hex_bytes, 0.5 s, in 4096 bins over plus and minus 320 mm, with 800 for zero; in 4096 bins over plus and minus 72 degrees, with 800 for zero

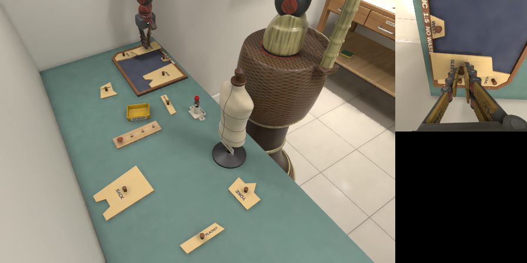R -290 764 1317, -14 97 18, -78 0 -62, 12. Base. Camera 852, -1 75 66, 100 1 0

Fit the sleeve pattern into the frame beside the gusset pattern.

80E7EB8BC800800800F27800800800
